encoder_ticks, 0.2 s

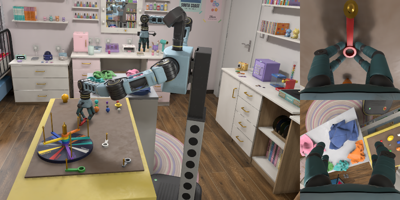R joints 15 130 -8 102 -50 91 95, 354 -442 371, 0 0 -100, 0 100 0, 112, tips 19 -66 131, 19 66 131, -19 66 131, -19 -66 131. L joints 67 29 -79 67 -109 82 36, 556 187 23, 0 1 -100, 100 -3 0, 21, tips 18 19 131, 19 -19 131, -19 -19 131, -19 19 131. Torso joints 724. Base. Camera -134 1639 766, 18 -92 -36, -98 -22 5
2217,3524,1958,3213,1474,3082,3123,112,19,-66,131,19,66,131,-19,66,131,-19,-66,131,2805,2373,1149,2808,806,2979,2459,21,18,19,131,19,-19,131,-19,-19,131,-19,19,131,724,0,0,2048

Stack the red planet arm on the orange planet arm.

2216,3524,1958,3212,1474,3083,3123,112,19,-66,131,19,66,131,-19,66,131,-19,-66,131,2804,2372,1149,2805,808,2979,2458,11,18,13,130,19,-14,131,-19,-15,131,-19,15,131,724,0,0,2048
